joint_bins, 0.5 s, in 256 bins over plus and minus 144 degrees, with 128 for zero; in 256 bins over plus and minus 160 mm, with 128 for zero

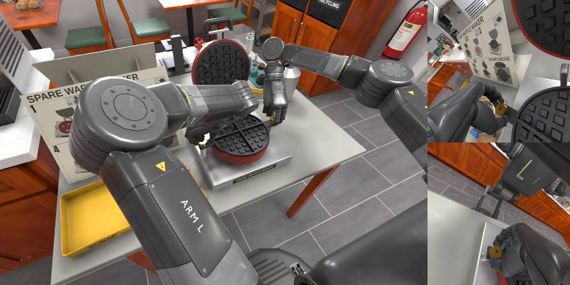R joints 104 19 -96 53 128 -111 -122, 531 -142 900, 0 1 -100, -95 32 0, 25, tips 16 27 125, 25 66 126, 6 68 125, -10 43 56, -22 42 51. L joints 129 18 -123 100 86 -87 129, 530 133 899, -1 0 -100, -59 -81 0, 25, tips 17 -26 124, 24 -67 126, 6 -66 126, -10 -43 56, -22 -42 51. Torso joints 193. Base. Camera 134 266 1394, 59 -25 -77, -39 -92 0

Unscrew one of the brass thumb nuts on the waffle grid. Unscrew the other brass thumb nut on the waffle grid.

131 145 125 152 129 163 175 90 128 125 127 128 132 127 128 129 128 129 126 134 128 126 132 130 145 126 138 116 157 82 89 127 130 128 128 125 128 128 124 128 128 129 133 128 130 132 128 128 128 128
